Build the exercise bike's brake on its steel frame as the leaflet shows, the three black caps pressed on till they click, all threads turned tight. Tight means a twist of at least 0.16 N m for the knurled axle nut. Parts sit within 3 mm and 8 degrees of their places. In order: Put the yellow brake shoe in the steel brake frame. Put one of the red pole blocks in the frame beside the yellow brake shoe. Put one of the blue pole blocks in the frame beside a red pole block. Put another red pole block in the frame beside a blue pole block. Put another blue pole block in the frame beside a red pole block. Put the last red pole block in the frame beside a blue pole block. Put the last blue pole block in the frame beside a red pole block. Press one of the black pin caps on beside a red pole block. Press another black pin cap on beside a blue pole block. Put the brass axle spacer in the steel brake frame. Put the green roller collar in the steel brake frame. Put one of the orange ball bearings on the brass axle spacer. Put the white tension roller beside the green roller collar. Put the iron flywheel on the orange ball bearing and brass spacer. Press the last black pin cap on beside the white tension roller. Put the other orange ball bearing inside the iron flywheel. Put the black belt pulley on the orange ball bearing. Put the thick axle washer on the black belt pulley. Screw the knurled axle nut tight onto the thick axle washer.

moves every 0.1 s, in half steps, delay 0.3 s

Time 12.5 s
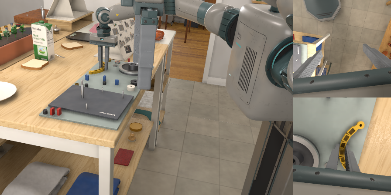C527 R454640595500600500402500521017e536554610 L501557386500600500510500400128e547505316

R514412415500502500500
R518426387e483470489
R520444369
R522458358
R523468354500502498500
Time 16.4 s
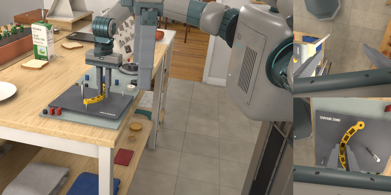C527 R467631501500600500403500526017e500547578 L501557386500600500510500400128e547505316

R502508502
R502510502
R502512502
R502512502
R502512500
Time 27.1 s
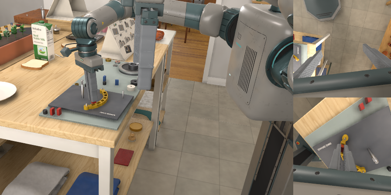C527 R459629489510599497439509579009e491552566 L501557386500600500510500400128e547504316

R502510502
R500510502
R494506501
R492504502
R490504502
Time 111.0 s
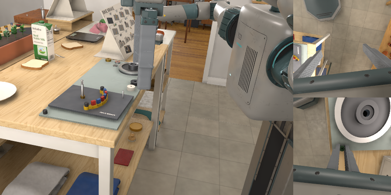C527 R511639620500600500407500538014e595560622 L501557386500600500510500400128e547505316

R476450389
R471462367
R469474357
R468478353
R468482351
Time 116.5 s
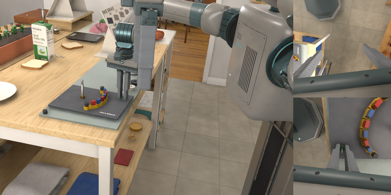C527 R485637512499600500407500538014e511555592 L501557386500600500510500400128e547505316

R502494500
R502474500
R503450503
R509426521
R515416542
R525432576e570472556
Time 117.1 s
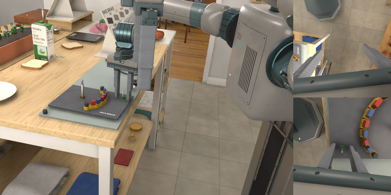C527 R485637512500600500407500538041e511554592 L501557386500600500510500400128e547505316

R531456604e596484573
R537482623
R541496630
R541500632
R539504633
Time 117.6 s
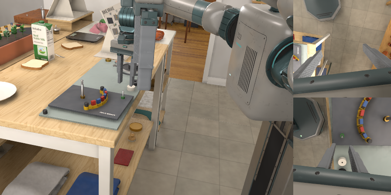C527 R487624519499600499407499538041e521549600 L501557386500600500510500400128e547505316

R539506633
R539508631
R539516624
R535524613
R529532586
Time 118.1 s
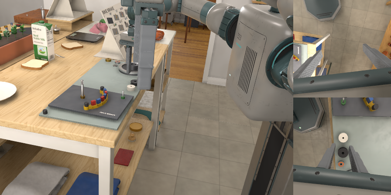C527 R495623548499600499407500538041e548553615 L501557386500600500510500400128e547505316

R519536557
R511528530
R505514511502500500500
hold
hold
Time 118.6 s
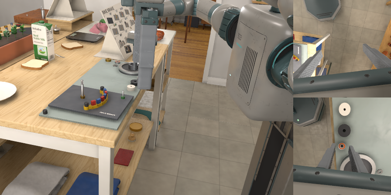C527 R500628568500600499407500538041e568556621 L501557386500600500510500400128e547505316

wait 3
R502498498
hold
hold
R503510495
R503522493
R503532495
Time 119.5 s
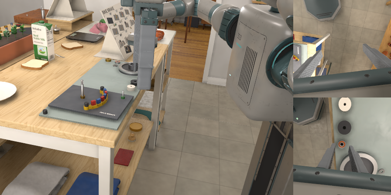C527 R501631570500600500407500538041e569557621 L501557386500600500510500400128e547505316

R501536496
R502536498
R503534497
R502522498
R502512500
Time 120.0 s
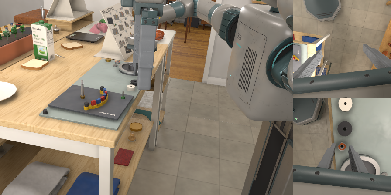C527 R501635570500600500407500538041e568557621 L501557386500600500510500400128e547505316

hold
hold
hold
R502498500500500500460
R502496498500500500460
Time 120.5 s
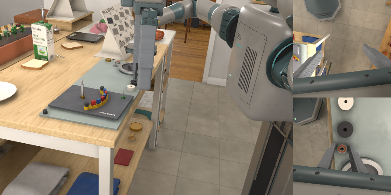C527 R501640570500600500407500538041e568558621 L501557386500600500510500400128e547505316

R502496498500500500460
hold
R502494498
R496474493
R488450484
R464432459
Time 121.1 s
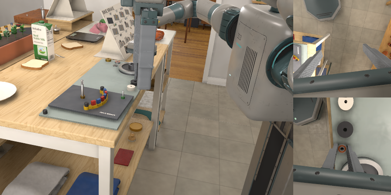C527 R501640570500600500407500538028e568558621 L501557386500600500510500400128e547505316

R442430433e403478476 Le498500500
R421436409e369472463
R410446397e354464450
R407454391
R406458389
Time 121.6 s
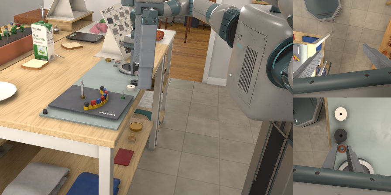C527 R497631565500600499407500538028e561556620 L501557386500600500510500400128e547505316

R406458389
R406458389
R404460390
R404460388
R404460388e388470400
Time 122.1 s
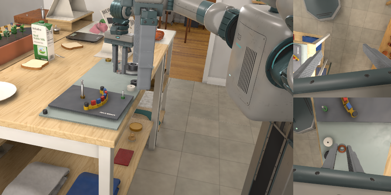C527 R476621542501600500407501538028e533550608 L501557386500600500510500400128e547505316

R404462390
R407470391
R412482398
R431502419
R451516443
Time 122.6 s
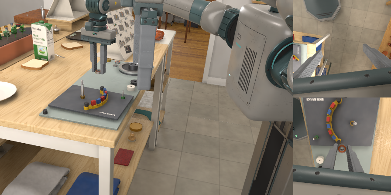C527 R457614520501600500407501538028e510544590 L501557386500600500510500400128e547505316

R475518469
hold
hold
hold
hold
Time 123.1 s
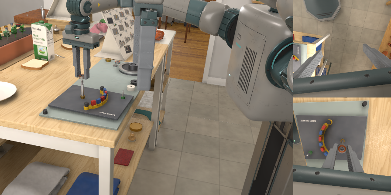C527 R445615507501600500407500538028e497543574 L501557385500600500510500400128e547505316

hold
hold
R502498502
R503498503
hold
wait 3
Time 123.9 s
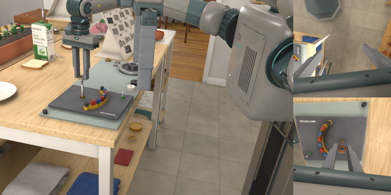C527 R445615507500600500407500538028e497544574 L501557386500600500510500400128e547505316

R502502500
R502504502
R500508502
R500508502
R502506502
R502506502
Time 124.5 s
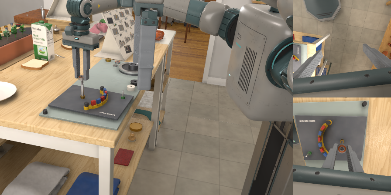C527 R445616507500600500407500538028e497544574 L501557386500600500510500400128e547505316

R502506502500500498500
R502508502499500496500
R502510500498500492500
R502512500498500492500
R500514500496500493500
